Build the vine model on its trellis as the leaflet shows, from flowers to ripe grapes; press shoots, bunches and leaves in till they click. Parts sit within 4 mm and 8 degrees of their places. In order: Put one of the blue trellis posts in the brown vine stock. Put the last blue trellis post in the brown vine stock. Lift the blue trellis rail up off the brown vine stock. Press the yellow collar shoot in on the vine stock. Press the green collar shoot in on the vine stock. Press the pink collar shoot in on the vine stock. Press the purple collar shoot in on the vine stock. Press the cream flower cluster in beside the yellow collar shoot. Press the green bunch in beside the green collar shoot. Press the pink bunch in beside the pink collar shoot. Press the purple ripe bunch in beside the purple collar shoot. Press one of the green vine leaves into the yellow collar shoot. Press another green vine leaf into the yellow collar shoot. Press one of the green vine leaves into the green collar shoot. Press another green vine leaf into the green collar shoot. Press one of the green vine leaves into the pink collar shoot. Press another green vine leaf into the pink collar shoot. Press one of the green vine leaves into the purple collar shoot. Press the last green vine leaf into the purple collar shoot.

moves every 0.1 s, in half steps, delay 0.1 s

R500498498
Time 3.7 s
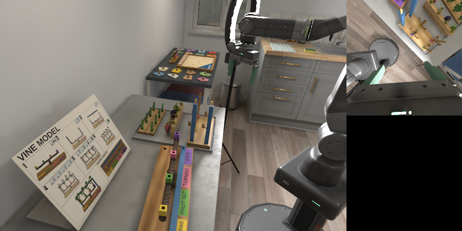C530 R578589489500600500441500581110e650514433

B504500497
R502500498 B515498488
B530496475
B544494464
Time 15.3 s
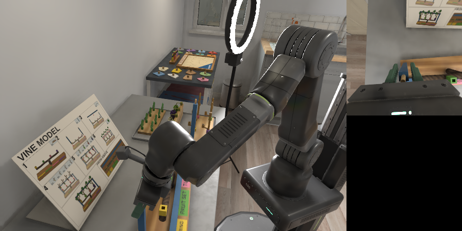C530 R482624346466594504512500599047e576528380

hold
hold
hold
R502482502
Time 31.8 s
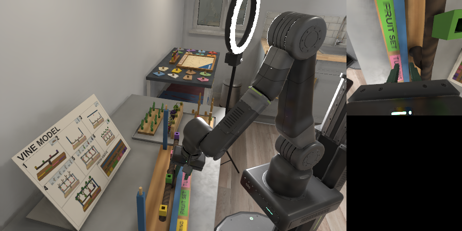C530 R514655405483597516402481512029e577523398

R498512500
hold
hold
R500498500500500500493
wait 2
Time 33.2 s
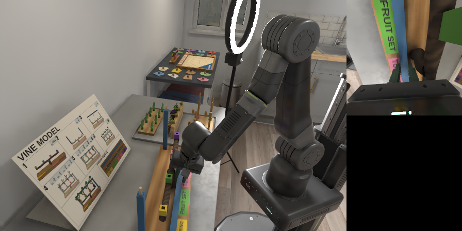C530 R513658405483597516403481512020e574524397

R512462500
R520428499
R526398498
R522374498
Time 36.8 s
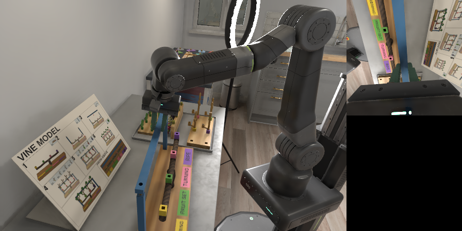C530 R492604408491599513401489511020e586519405

hold
hold
R504506499500500498500
R504514499501502496500
R504518501501502494500
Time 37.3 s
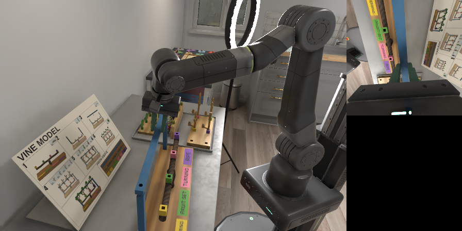C530 R492605408491599513401490511020e585519405

R504514501501500494500
R502508500
R502502500
hold
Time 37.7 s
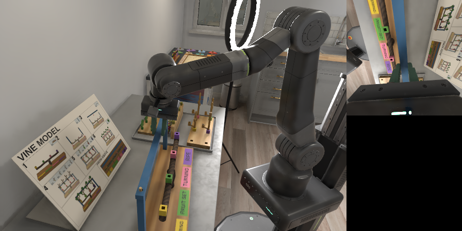C530 R493608408495599514401494511020e583520404

hold
R502500500502500500515
R502500500502500500513
R502500500500500500500
hold
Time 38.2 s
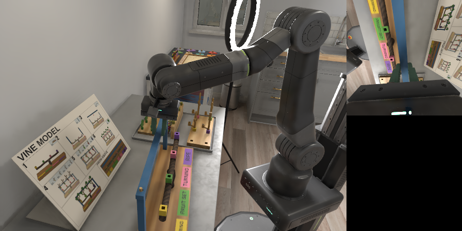C530 R493608408495599515401494511027e583520404

hold
hold
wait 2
R502482500
R502462502500502500500
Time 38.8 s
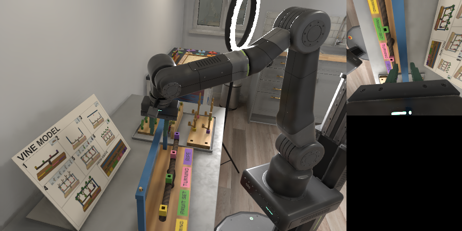C530 R493608408495599514401494511033e583520404

R505448507498510502500
R509448517498520502500
R517464532497540505500
R523486545495560509500
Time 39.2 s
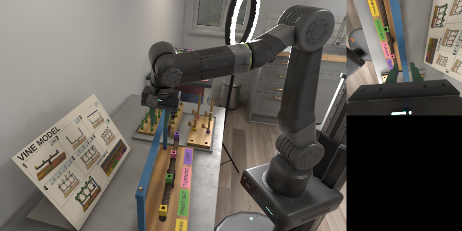C530 R494598410496599514403492522033e587519406

R529500554495572509500
R530502558495578509500
R530504558493580509500
R530502558493580509500
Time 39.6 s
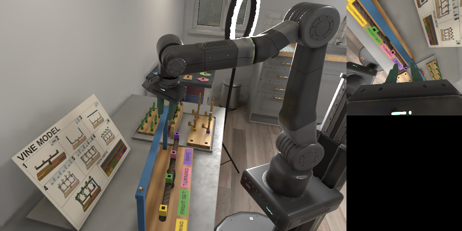C530 R499598422496599512429489569033e592517410

R532502560493580507500
R532502560495580507500
R530504558495580507500
R530504558495580507500
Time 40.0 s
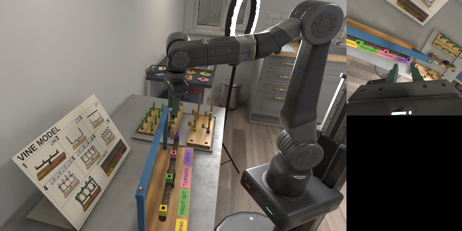C530 R505598433497599510473490596033e595516412

R530506558495580505500
R532508558495580505500
R530512558497582505500
R530516560497582505500
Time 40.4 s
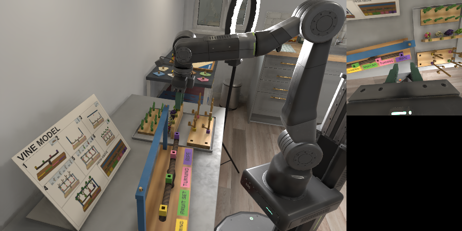C530 R512600447497600507539495592033e598516416

R530520558497580505500
R532520558497580505500
R532524558496580503500
R530528558496580503500
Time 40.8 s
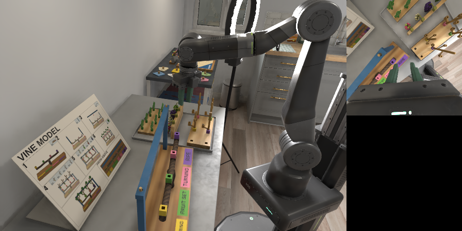C530 R518605460498600505584499554033e597516419

R528530558496580503500
R530530558496582503500
R532530558498582502500
R532530558498580502500
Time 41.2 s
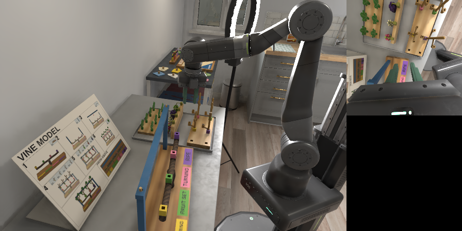C530 R523610471499600503600501504033e596517422

R530530558498580500500
R530530558496580501500
R527528554498576500500
R526528548498568500500
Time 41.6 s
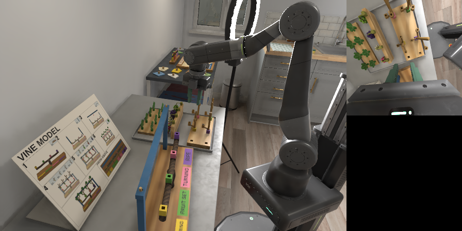C530 R530618485500600501581501441033e592518429

R520536535500554500500
R514544524500538500500
R508542513500520500500
R503532504
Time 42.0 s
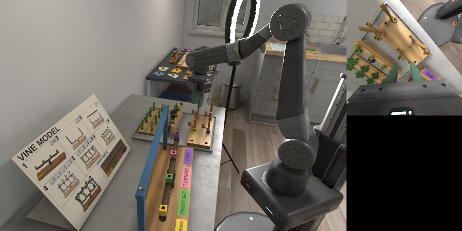C530 R534626492500600500555500416033e588520435

R502516500
R502504498500500500500
hold
hold
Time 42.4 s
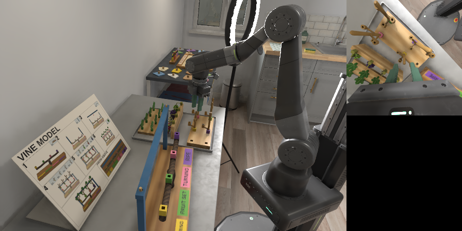C530 R534630493500600499554500416033e587521435

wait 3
R500498498
hold
hold
R502500498
hold
R502504498
R502514500
R502528500
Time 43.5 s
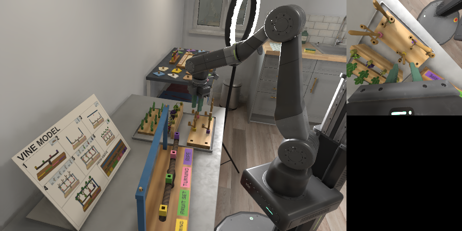C530 R534631493500600499554500416033e586521436

R502540500
R502540498
R502530498
R502514498
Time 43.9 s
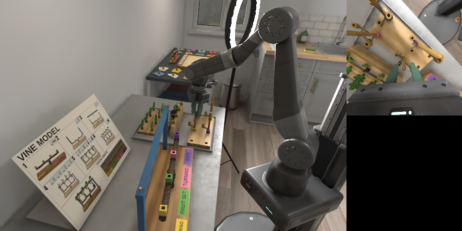C530 R534639493500600499554499416033e583523438

R502504498
hold
R502500500502500500467
hold
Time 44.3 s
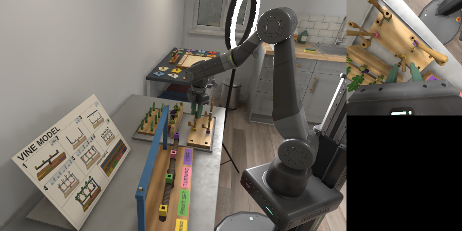C530 R534640493500600500554500416033e582523438

hold
R500498498
hold
hold
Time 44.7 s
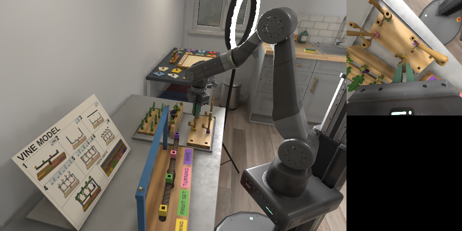C530 R534640493500600500554500416008e582523438

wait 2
R502486498
R502472498
R502458498
R501448496500498500500
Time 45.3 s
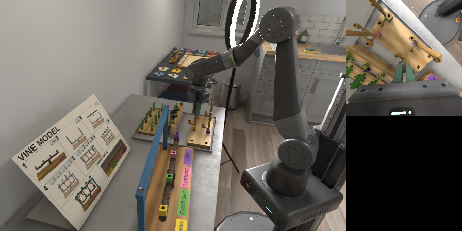C530 R534635493500600500554500416008e585522437

R497436484500490500500
R492428465500478500500
R485438434500458500500
R479452408498440500500
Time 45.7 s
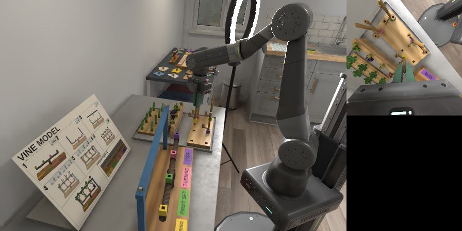C530 R533622488500600501563501422008e590519432

R474460391498428498500
R473460385500424500500
R473458381500422500500
R473458381498422500500
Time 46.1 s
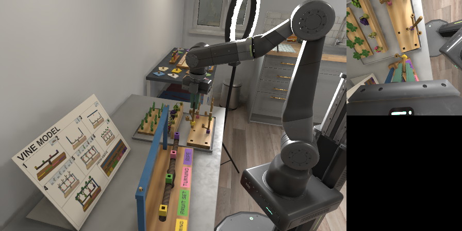C530 R527612462500600501596500472008e600515419

R471458381498422500500
R471460381498422500500
R472462379498420500500
R473466381498420500500
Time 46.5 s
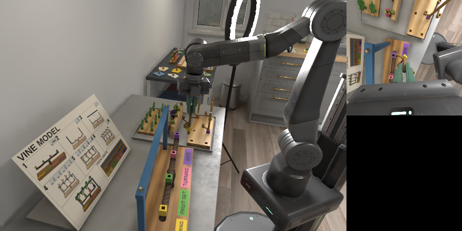C530 R520604437500600501596500529008e605515414

R471472381498422500500
R471476381498422498500
R471480381500422498500
R471484381498422500500
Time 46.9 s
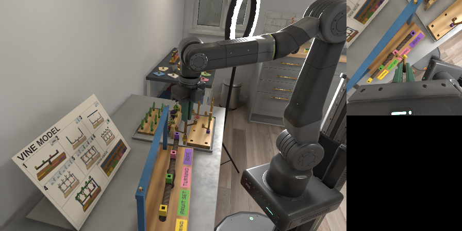C530 R514598412500600501565499576008e603515410

R470488379498420500500
R471492381498420500500
R471492381498422500500
R471492381498422500500
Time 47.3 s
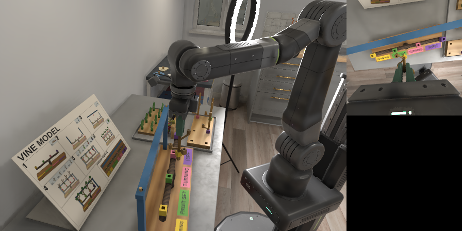C530 R508596387500600500512500599008e596516404

R471494381498422500500
R471494385498424500500
R475494397500430500500
R480498412500440500500
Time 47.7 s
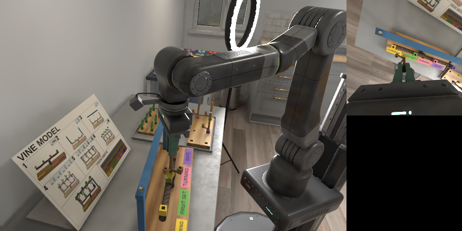C530 R502595363500600500458500591008e587520394

R488518437498458500500
R492536461498474500500
R497538482498486502500
R499530496
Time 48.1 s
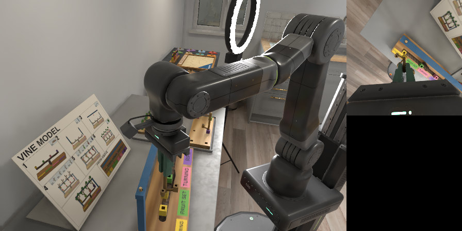C530 R499601353500600500438500579008e583523389

R502516502
hold
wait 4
R503498504
hold
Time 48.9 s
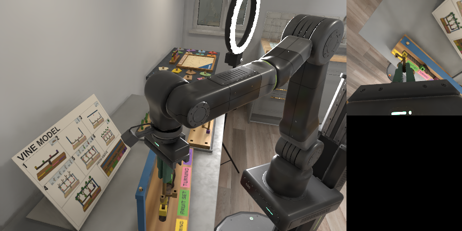C530 R499603353500600500438500578008e582523388

hold
hold
R500504502
R501508504
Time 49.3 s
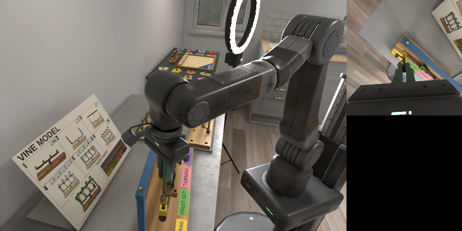C530 R499603353500600500438500579008e582523389

R501508504
R500506502
R500506502
R502506502
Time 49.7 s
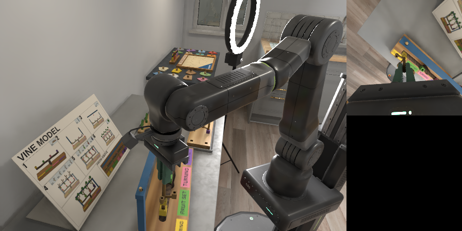C530 R499605353500600500438500579008e582523388

R502504502
hold
hold
hold
R502508502
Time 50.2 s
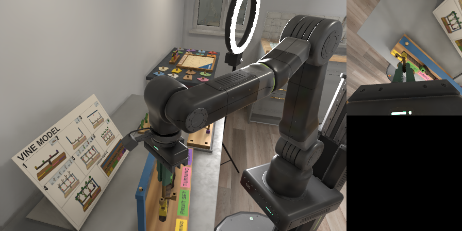C530 R499606353500600500438500579008e582523388

R502516502
R502520502
R502518502502500500500
R502510502
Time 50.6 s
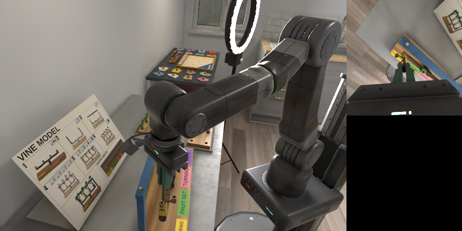C530 R499610353500600500438500579008e581523388

hold
hold
R503500504
R503498504
R503496504
hold
hold
R503500504
R503504504500500500524
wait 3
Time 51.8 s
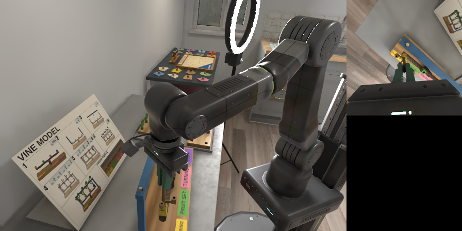C530 R499610353500600500438500578008e581524388

hold
hold
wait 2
R502482500
R502460502
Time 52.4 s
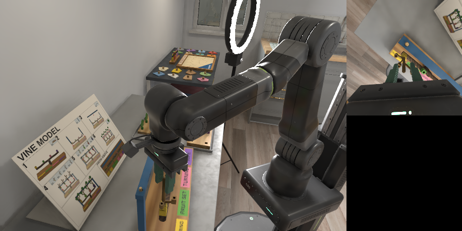C530 R499610353500600500438500579032e581524388

R503434506500502500500
R507422515500508500500
R515438540500522500500
R526468571500538500500
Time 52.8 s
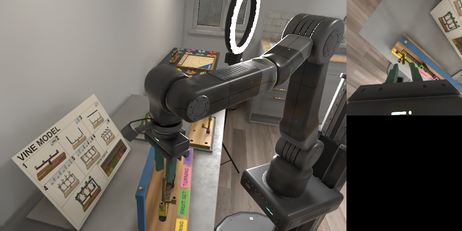C530 R499599354500600500440500580032e584522390

R537488603500556500500
R545496624500568500500
R548500632500574500500
R548502634500574498500
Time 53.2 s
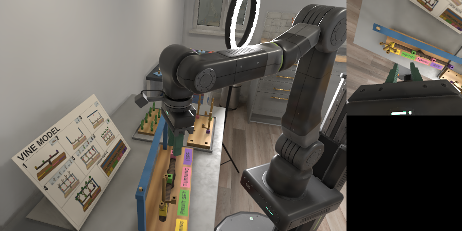C530 R508594378500600500481500598032e597516403

R548502634500574500500
R548502634502574500500
R550502634502574500500
R548504634502574500500
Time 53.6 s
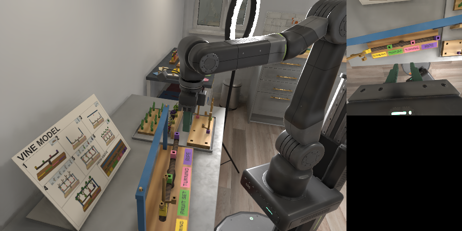C530 R517595403500600499528501596032e606514409

R548506634502574500500
R546510632502574500500
R546514632502574498500
R546518632502574498500
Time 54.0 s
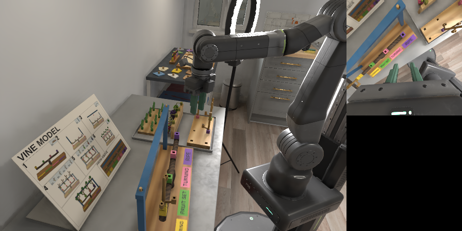C530 R527597431499600499574501567032e614514413

R546524632502572500500
R546526632502572500500
R548530632502572500500
R546532630502572500500
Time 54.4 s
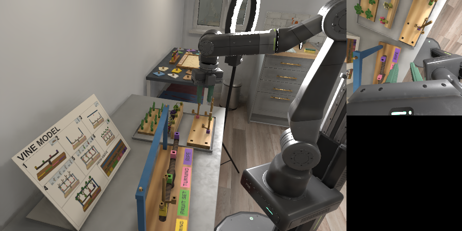C530 R537601459500600499598500520032e613514415

R546534630502572500500
R546534630502572498500
R546532632502572498500
R546532630502572500500
